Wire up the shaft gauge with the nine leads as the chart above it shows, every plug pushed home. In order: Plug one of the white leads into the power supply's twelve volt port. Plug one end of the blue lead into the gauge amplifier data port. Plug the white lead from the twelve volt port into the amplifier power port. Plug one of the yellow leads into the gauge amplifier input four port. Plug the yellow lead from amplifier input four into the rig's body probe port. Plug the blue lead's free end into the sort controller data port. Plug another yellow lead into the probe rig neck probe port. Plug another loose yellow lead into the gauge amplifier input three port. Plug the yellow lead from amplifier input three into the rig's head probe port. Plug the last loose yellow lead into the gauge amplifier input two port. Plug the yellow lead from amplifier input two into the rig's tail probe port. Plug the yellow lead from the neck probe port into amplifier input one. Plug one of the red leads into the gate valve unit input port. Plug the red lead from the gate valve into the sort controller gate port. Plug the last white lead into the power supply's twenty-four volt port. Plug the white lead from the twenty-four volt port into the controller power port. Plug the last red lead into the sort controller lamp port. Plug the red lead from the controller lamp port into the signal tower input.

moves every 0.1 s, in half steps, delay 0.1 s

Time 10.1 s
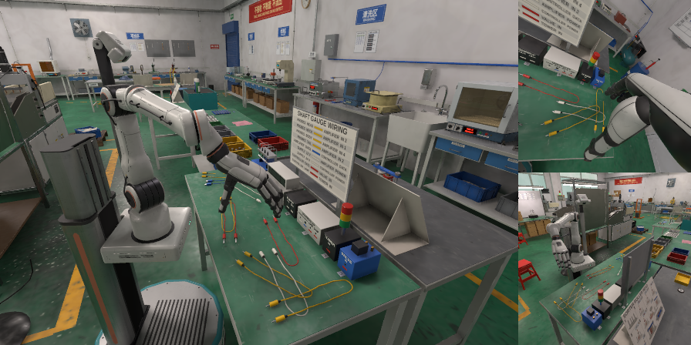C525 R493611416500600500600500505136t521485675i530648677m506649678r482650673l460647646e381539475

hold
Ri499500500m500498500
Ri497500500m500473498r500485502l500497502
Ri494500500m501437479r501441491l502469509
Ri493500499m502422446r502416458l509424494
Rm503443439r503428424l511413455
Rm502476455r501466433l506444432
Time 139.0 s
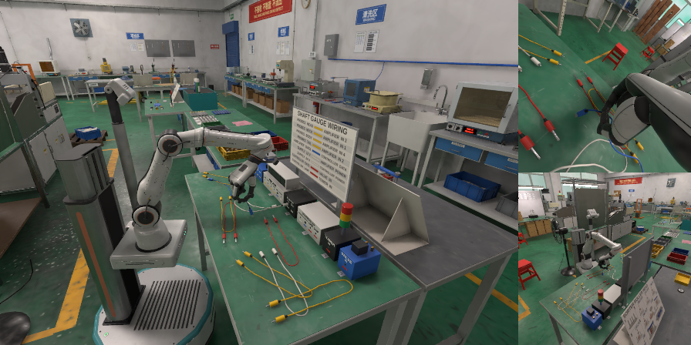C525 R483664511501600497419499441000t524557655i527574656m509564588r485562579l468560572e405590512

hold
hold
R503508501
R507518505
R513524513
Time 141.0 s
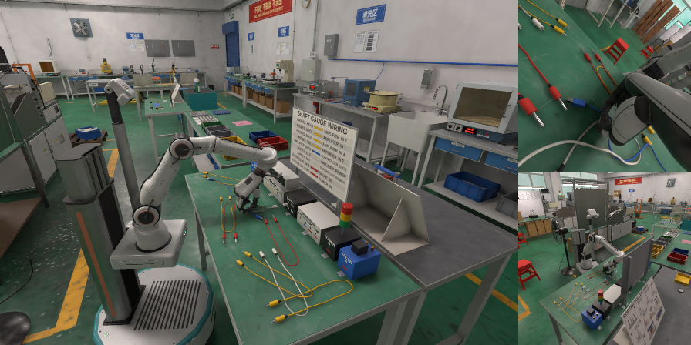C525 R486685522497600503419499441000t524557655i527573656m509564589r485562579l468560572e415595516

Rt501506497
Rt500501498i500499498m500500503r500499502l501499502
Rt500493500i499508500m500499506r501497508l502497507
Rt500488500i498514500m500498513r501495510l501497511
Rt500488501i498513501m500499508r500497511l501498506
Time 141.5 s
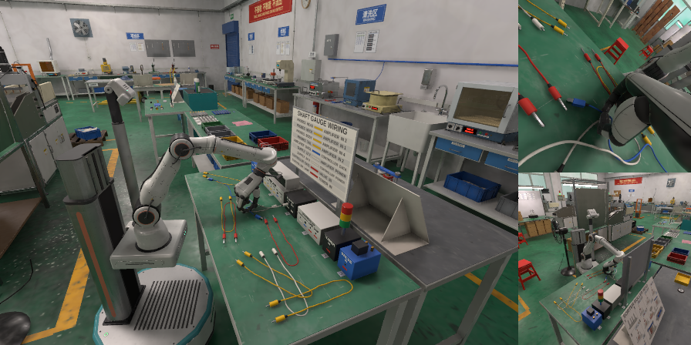C525 R486685522497600503419499441000t524554654i526578656m509563593r486559584l469557576e415595516

Rt500493500
Rm500500503r500500503l500500503
Rm500500503r500500502l500500502
R497494499i500499499l500500503
R497474499m499500503l501500502
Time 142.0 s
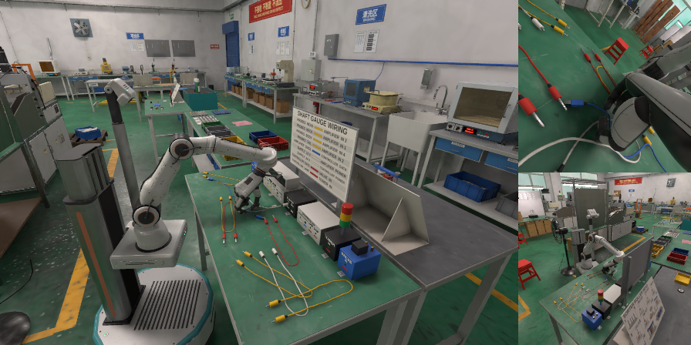C525 R486685522497600503419499441010t524544654i525589657m509562602r486557593l469556583e415595516

R495450498502498499500i500499500
R484436504507490501500
R474434511513482504500
R472456525519470506500
R477480538524460508500
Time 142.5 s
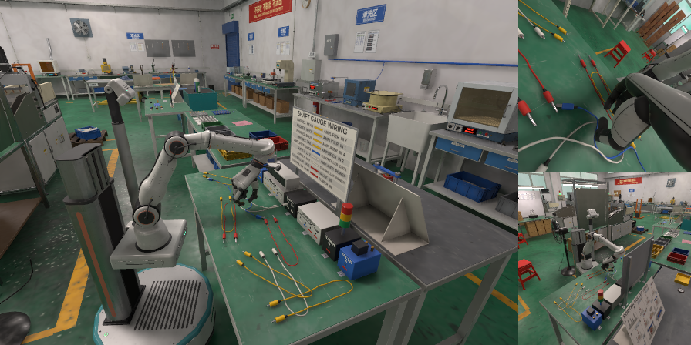C525 R483671524495599510426503433010t524544654i525589657m509561605r486557594l470556585e408591515

R479492544527458509500
R483494542527458509500
R479494544529456508500
R479494542528458506500
R477492543527458504500
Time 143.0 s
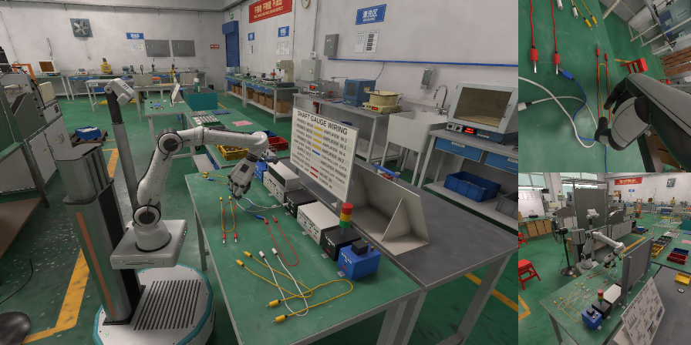C525 R477669538479593530457519412010t524544654i525589657m509561605r486557594l470556585e402589515

R477492543527458504500
R475490544526456503500
R476490541526458503500
R474490542528458502500
R474490542527456500500
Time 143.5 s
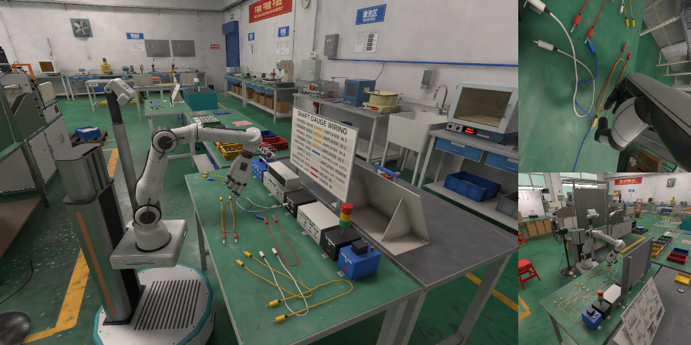C525 R469667551461583540494541409010t524544654i525589657m509561605r486557594l470556585e396586514

R471490541527456500500
R470490542527458500500
R471490541526458498500
R471488541526458498500
R470488542527456495500
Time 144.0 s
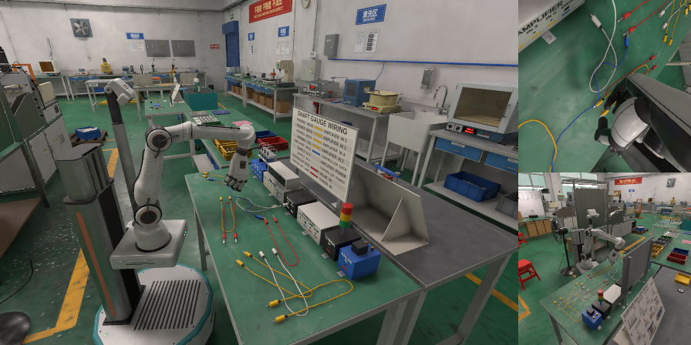C525 R461664563443573538529561427010t524544654i525589657m509561605r486557594l470556585e391585514

R469488540527458495500
R468490539527458495500
R470494538526458494500
R469496536527458491500
R467498537527458491500
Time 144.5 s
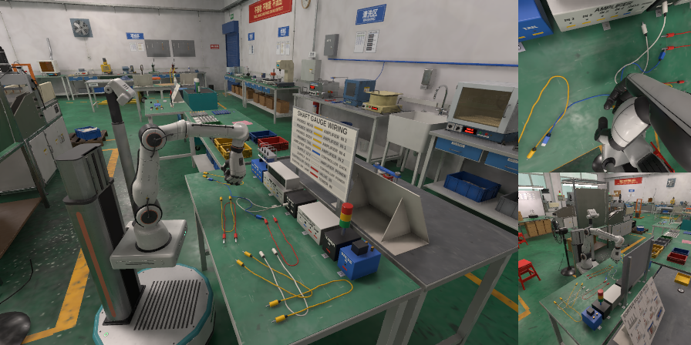C525 R452662574432567528556573462010t524544654i525589657m509561605r486557594l470556585e385583512

R469500536526458489500
R471504535525460487500
R469506536527460487500
R471506535527460487500
R471508537528462484500
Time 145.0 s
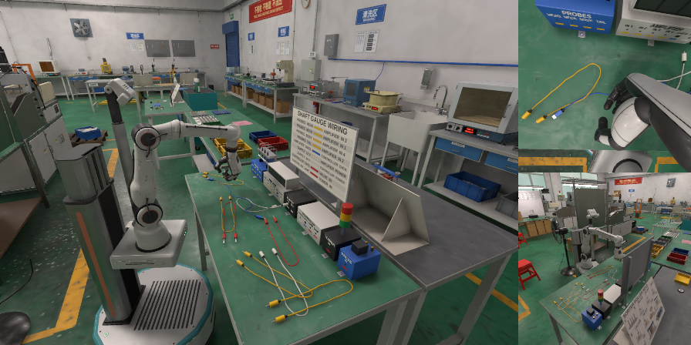C525 R445663582429569517570572502010t524544654i525589657m509561605r486557594l470556585e380582510

R471508537527462482500
R471508535526462480500
R473508536528464479500
R475506535529464477500
R474506533526466476500
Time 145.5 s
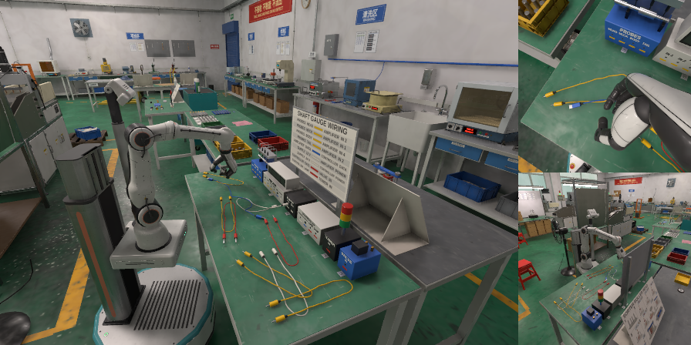C525 R437667594438578507570551549010t524544654i525589657m509561605r486557594l470556585e374582506

R476506532525466474500
R479506533524468472500
R480504532525468470500
R483504529525470470500
R488502524521476471500
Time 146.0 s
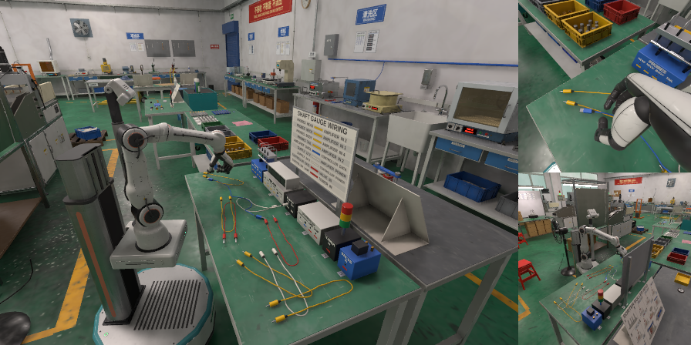C525 R432669603458591507557520579010t524544654i525589657m509561605r486557594l470556585e368581502

R491502518517482476500
R495502512512486483500
R496502506509492487500
hold
R497498499502500499500
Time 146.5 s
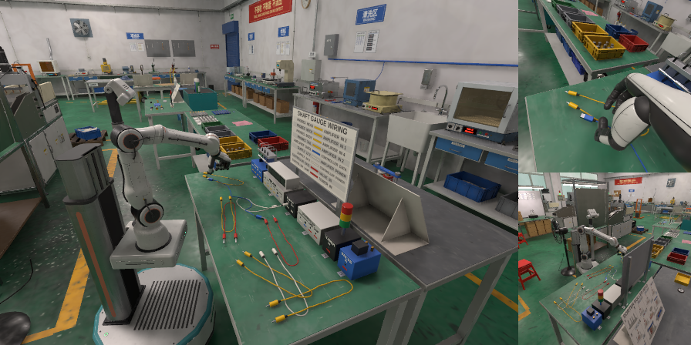C525 R432670608474596513547501588010t524544654i525589657m509561605r486557594l470556585e365582499

hold
hold
R492510502504498498500
R483524506505498497500
R475540513508496498500
R473548513510496497500
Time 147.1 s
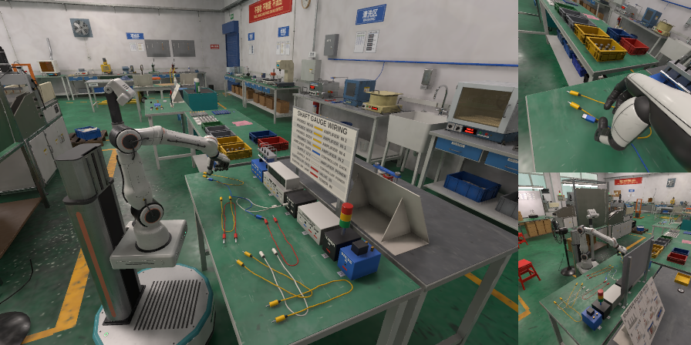C525 R429674610475596515545498589010t524544654i525589657m509561605r486557594l470556585e365582499

R478548509507498496500
R488540504
R496530500503500501500
R499520498
R499512498
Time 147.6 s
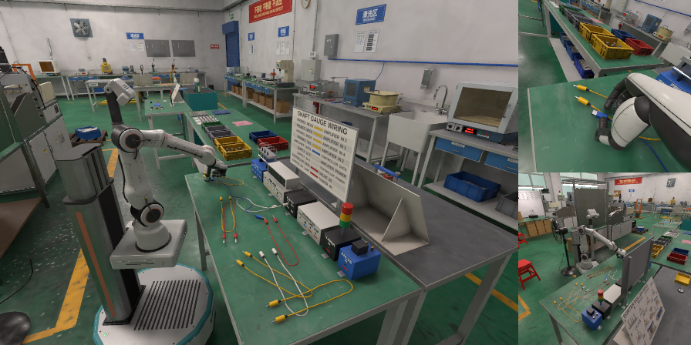C525 R425685612476595518543494590010t524544654i525589657m509561605r486557594l470556585e367581500

R499508498
R499504498
hold
hold
Rt500504501i501494500
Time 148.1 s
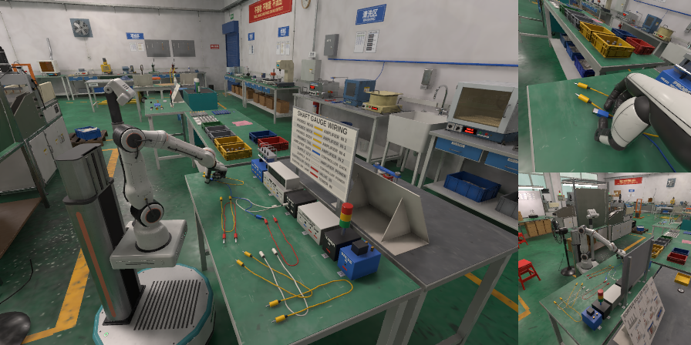C525 R425687612476595518544494590010t524544654i525589657m509561605r486557594l470556585e368581501

hold
Rt500504500i501494499
Rt500503500i501494500
Rt500503500i500494500
Rt500498500
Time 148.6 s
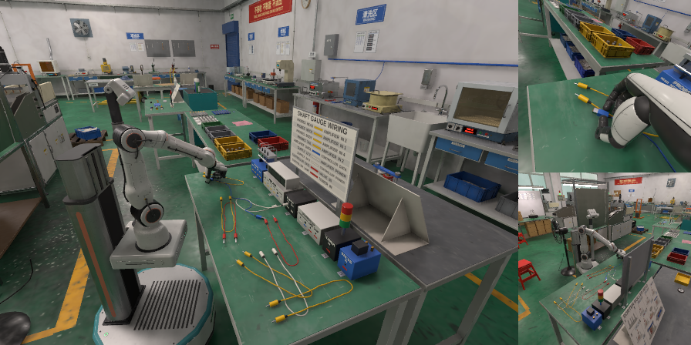C525 R425687612476595518544493590002t525549655i526582657m508561605r486557594l470556585e368581501

Rt500502499i500496498
Rt501508496i502491495m500500497r500501497l500500497
Rt502514494i503487492m500500495r500500496l501500496
Rt502515494i503486492r500500496
Rm500500495r500500496l501501496
